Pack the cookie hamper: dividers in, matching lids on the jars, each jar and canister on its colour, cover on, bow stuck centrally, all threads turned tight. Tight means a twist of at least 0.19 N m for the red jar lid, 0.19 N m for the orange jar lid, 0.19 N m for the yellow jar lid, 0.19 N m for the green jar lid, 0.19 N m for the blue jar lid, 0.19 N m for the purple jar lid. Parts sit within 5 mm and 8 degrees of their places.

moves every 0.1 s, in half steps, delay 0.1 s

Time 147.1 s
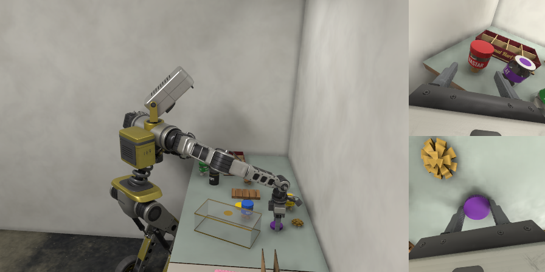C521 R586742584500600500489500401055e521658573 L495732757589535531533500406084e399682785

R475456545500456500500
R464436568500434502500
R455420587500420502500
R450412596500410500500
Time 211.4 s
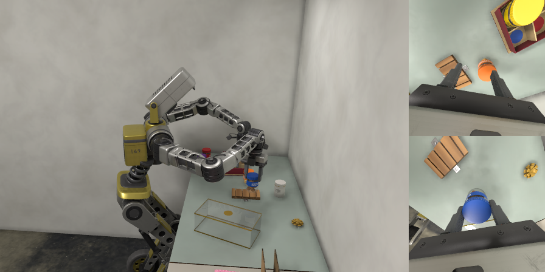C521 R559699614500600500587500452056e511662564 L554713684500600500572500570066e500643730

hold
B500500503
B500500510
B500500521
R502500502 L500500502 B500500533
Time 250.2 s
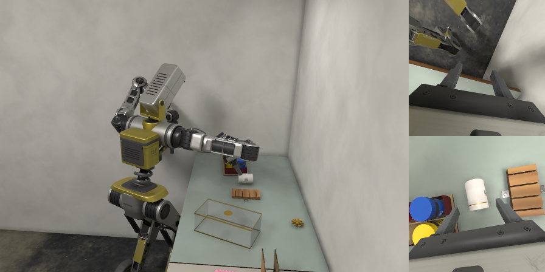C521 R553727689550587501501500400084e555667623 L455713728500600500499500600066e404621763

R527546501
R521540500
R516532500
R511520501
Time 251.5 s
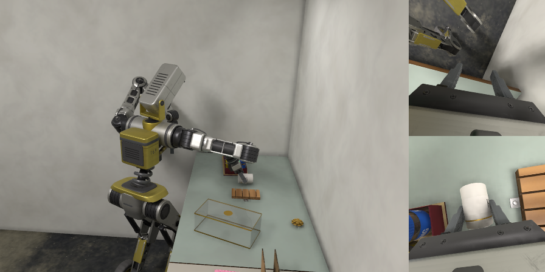C521 R560739689550587500501500400055e554670623 L455713728500600500499500600066e403621763

R499486498500500500490
R500470500500500500490
R500446500
R500426500
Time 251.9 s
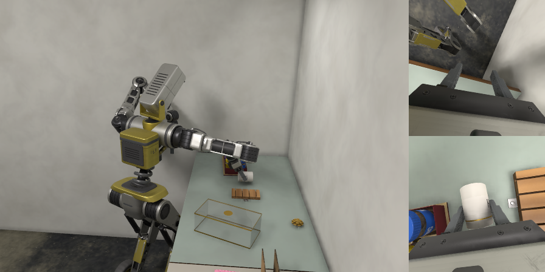C521 R560734689550587500501500400055e554669622 L455713728500600500499500600066e403621763

R500416500
R500414500
R500420500500492503500
R501434502498478507500
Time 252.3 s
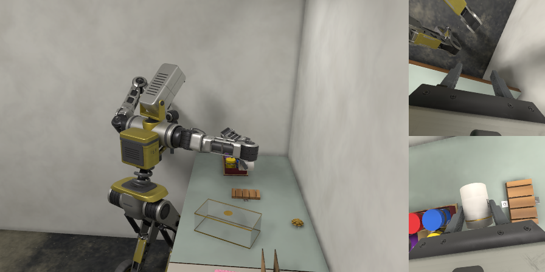C521 R560716689550587501502500400055e553665619 L455713728500600500499500600066e404621763

R500458506496454514500
R499480508494430521500
R499494508491416523500
R498500507485408523500
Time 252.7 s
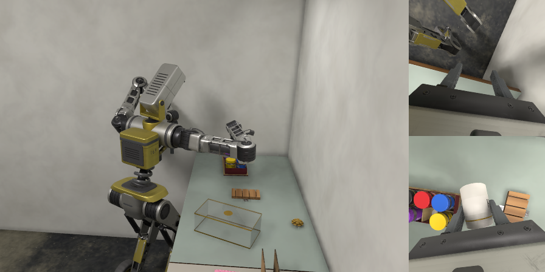C521 R560708690535593515542499409055e549662611 L455713728500600500499500600066e404621763

R497504503481406521500
R497504500477406516500
R499502498473404512500
R500502497471404509500
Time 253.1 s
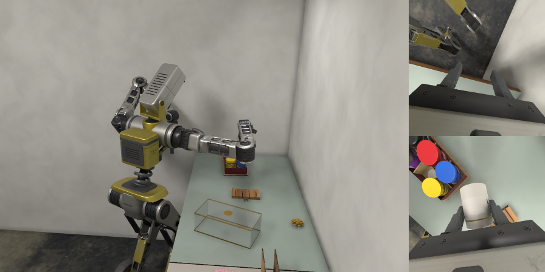C521 R560708690508598516591500458055e548661609 L455713728500600500499500600066e403621763

R505502496470406504500
R506500495470406499500
R509498495469406492500e519504544 Le498500501
R512498495470408486500
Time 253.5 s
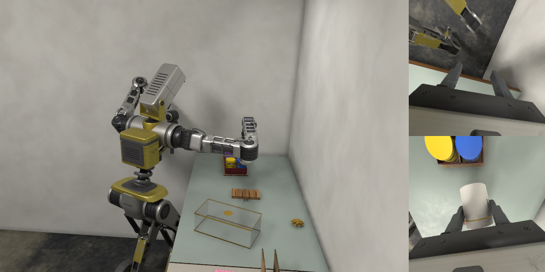C521 R561709690501600496596500529055e553664619 L455713728500600500499500600066e403621763

R519496497464416476500
R522498498459428467500
R523496499465448461500
R520494499471464462500e509496532
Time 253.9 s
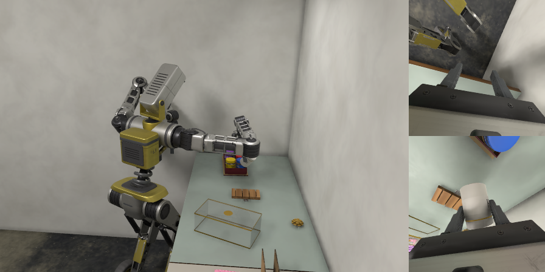C521 R565708689529593477563500578055e557664629 L455713728500600500499500600066e403621763

R518492500473470462500e506478529 Le502496499
R519494505476468455500e505466527 Le500500497
R524494506476462447500e503464526
R522504505478462448500e502474527
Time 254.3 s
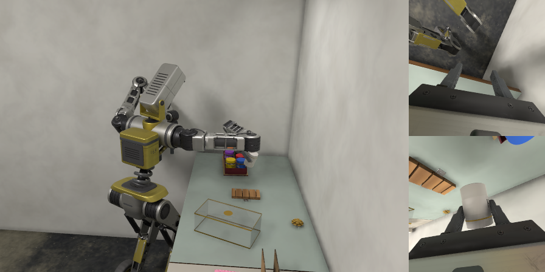C521 R569707689563572472541499591055e558661636 L455713728500600500500500600066e404621763

R515526506485472460500e503492526
R508550504492482475500e503512526
R504568502497492490500e503518529
R502576499e502522530
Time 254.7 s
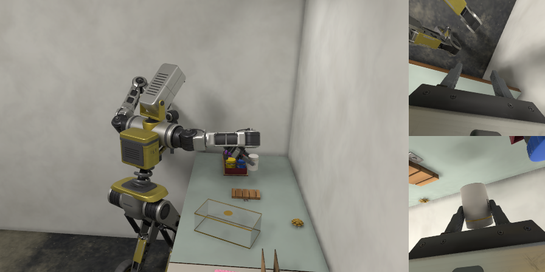C521 R572714690584550480523500597055e558659642 L455713728500600500499500600066e403621763

R500576500e503526529
R500568500
R499552498
R497536500
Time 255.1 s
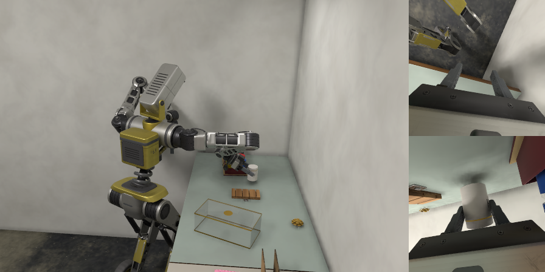C521 R573730690584550480523500597055e559664648 L455713728500600500499500600066e404621763

R498520501
R500508500
hold
hold
R500504500500500500529
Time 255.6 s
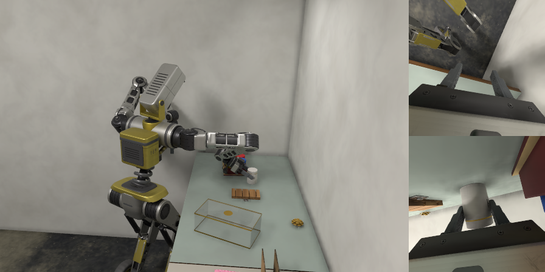C521 R572733690584550480523500597055e559666650 L455713728500600500499500600066e404621763

hold
hold
hold
R497496500
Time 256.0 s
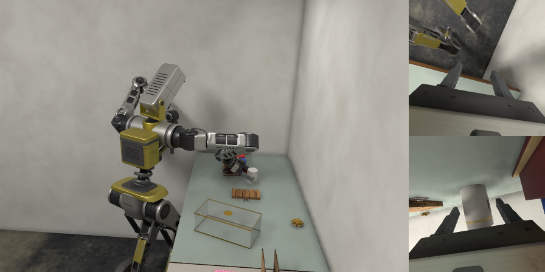C521 R572734690584550480523500597084e559666650 L455713728500600500499500600066e404621763

R490492501
R480484504500500503500
R464474510501500507500
R459460511503502516500
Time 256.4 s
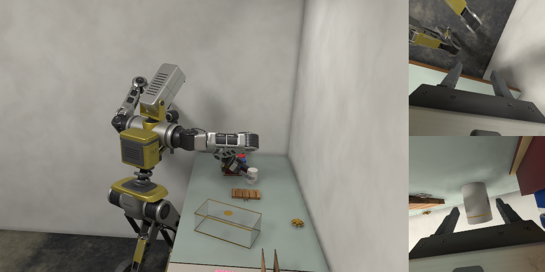C521 R569731691583551480523500597084e559666651 L455713728500600500499500600066e404621763

R471444506510502536500
R492438499515504558488
R510446494519506578500
R523460494521506587500
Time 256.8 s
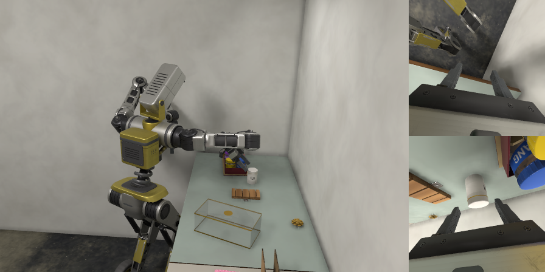C521 R564719692561577484525501597072e558660640 L455713728500600500499500600066e404621763

R526478494524504584500
R523490496522502570500
R514496498516502547500
R507500499508502528500
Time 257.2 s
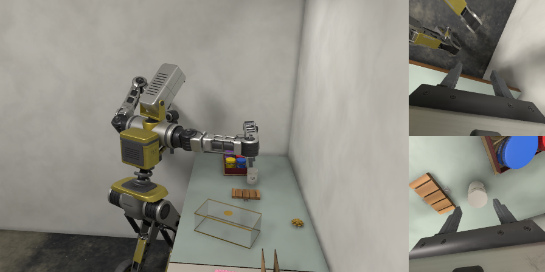C521 R570714691508600498528500596072e554661621 L455713728500600500499500600066e404621763

hold
R500502500501500502500
hold
hold
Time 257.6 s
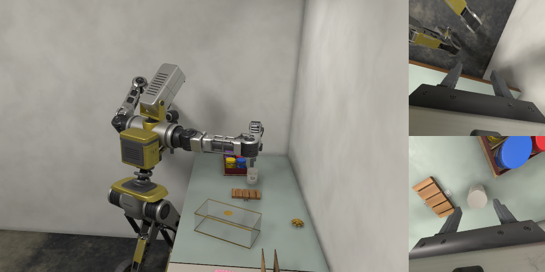C521 R570715691500600500529500596072e554661620 L455713728500600500499500600066e404621763

R500518500498500501500
R502538499
R503556500
R501562502
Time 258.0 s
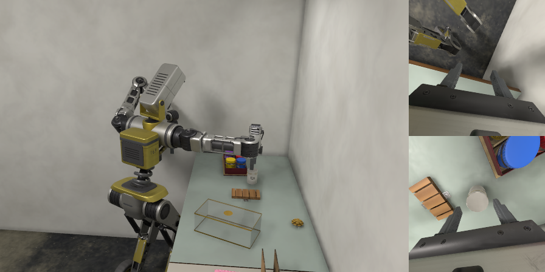C521 R571720691500600500529500596072e554661621 L455713728500600500499500600066e404621763

R498548501
R500526500
hold
R500502500500500500460
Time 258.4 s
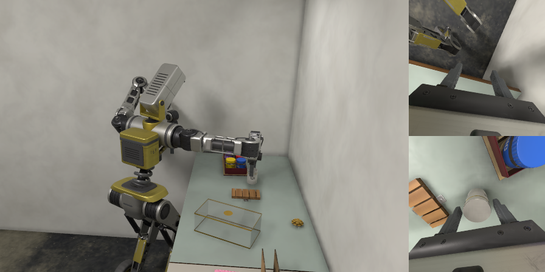C521 R571729691500600500529501596072e554662622 L455713728500600500499500600066e404621763

R500500500500500500460
R500500500500500500460
R500500500500500500490
R500498500500500500490
R500488500500500500490
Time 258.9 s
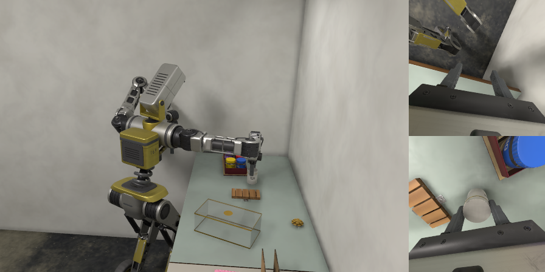C521 R571729691500600499529501596055e554663622 L455713728500600500499500600066e404621763

R498474501
R493450511500502500500
R487428524500506500500
R470414549500516500500e510472536
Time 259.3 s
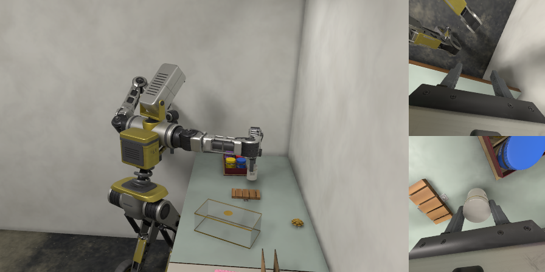C521 R570721693500600500530500595055e554662622 L455713728500600500499500600066e404621763

R456408569500522500500e515460558
R446416588500528500500
R439436598500532500500
R437460602500532500500
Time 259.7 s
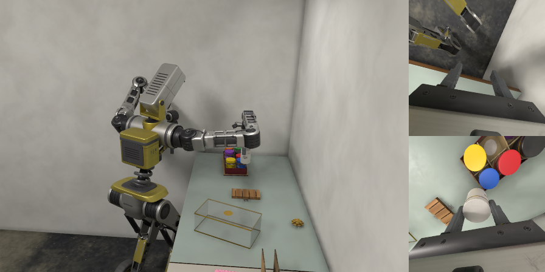C521 R559703709500600500547501588055e557655634 L455713728500600500499500600066e404621763

R437482600500532500500
R441506591502530499500e491476591
R449520582503526500500
R464520559501518502500
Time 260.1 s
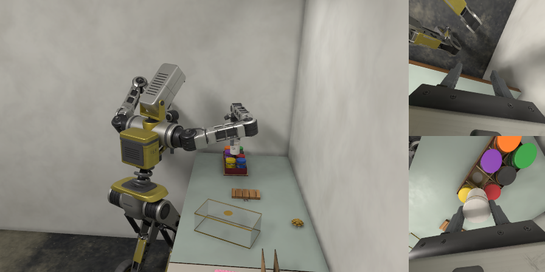C521 R546700730500600499566500575055e557648656 L455713728500600500499500600066e404621763

R477518535500510500500
R490510516502506499500
R498504504
hold
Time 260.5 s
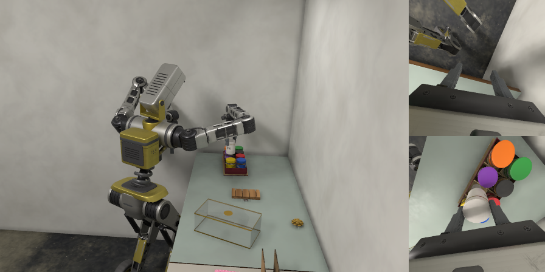C521 R542704737500600500572500570055e555648666 L455713728500600500499500600066e404621763

hold
R499516498
R500536497
R500558497
R497570497
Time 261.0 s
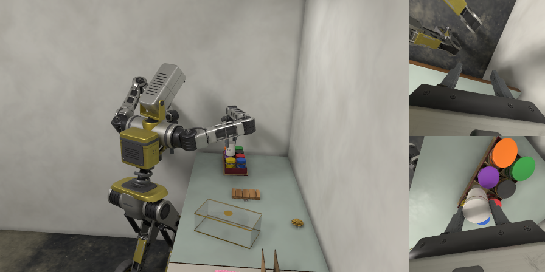C521 R542708736500600500571500570055e555650665 L455713728500600500499500600066e404621763

R497564497e503520500
R499550498e501512502
R500540500
R500536500
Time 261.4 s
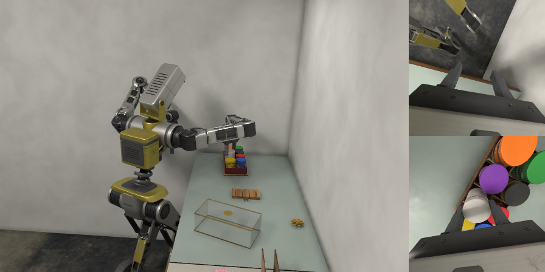C521 R541721736500600500571500570055e556654666 L455713728500600500499500600066e404621763

R500528500
R500518500
R500508500
hold
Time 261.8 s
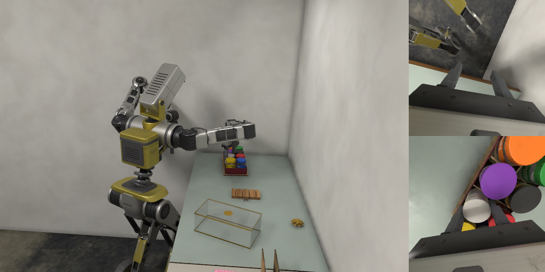C521 R541727736500600500571500570055e556657667 L455713728500600500499500600066e404621763

hold
R500502500501500502510
hold
hold
hold
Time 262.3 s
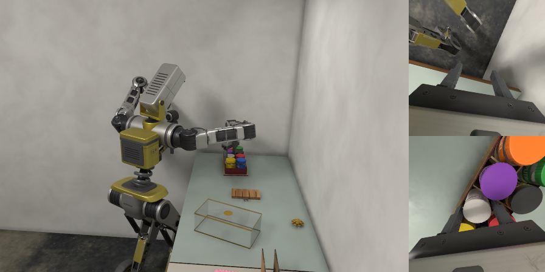C521 R541728736500600500571500570065e556657666 L455713728500600500499500600066e404621763

R500492500
R500480500
R500462500
R500442500
R500440500
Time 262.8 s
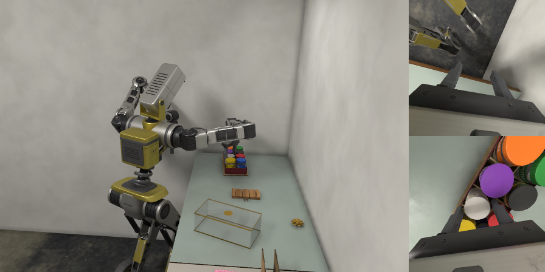C521 R541724736500600500571500570065e556656666 L455713728500600500499500600066e404621763

R500454500
R500474500e497484503
R500488500
hold
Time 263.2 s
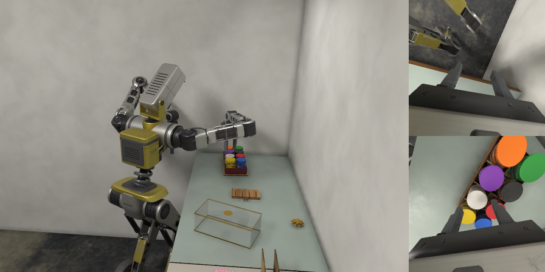C521 R541713736500600500571500570065e556652665 L455713728500600500499500600066e404621763

hold
hold
B500500498
B500500493
B500500487
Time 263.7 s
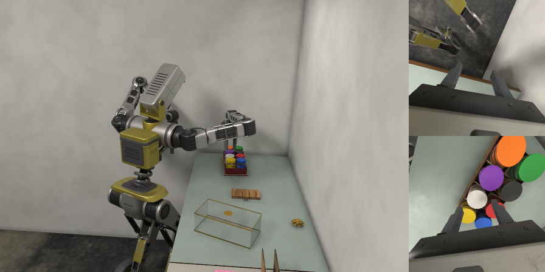C521 R541713736500600500572500570065e556651665 L455713728500600500500500600066e404621763

B500500479
R502500499 B500500472
B500500465
B500500459
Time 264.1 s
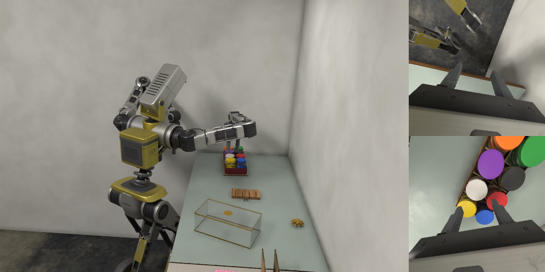C521 R546713729500600500576500565065e556651657 L459713726500600500506500600066e410621764

L501500499 B500500452
B500500446
R501500498 B500500441
B500500437
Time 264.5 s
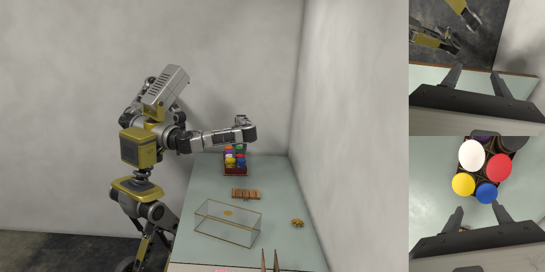C521 R554713711500600500584500554065e553651639 L467713721500600500520500598066e424621766

B500500432
B500500428
B500500425
B500500422
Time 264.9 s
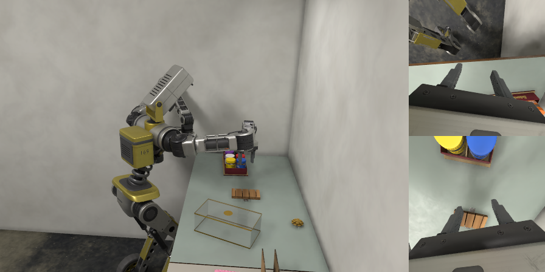C521 R561713685500600500594500535065e545651614 L478713712500600500540500592066e445621765

B500500420
B500500418
B500500417
B500500417
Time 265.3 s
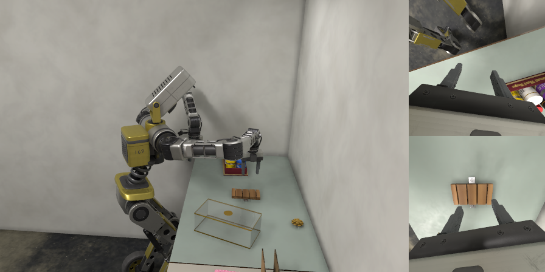C521 R562713652500600501599500512065e530651587 L489713699500600500561500579066e469621758

B500500417
B500500418
B500500420
B500500423
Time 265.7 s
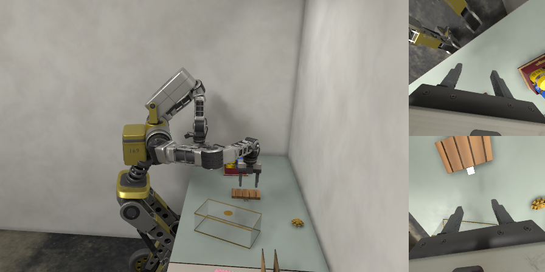C521 R555713619500600501599500486065e507651565 L495713683500600500579500561066e492621745

B500500425
B500500428
B500500432
B500500437
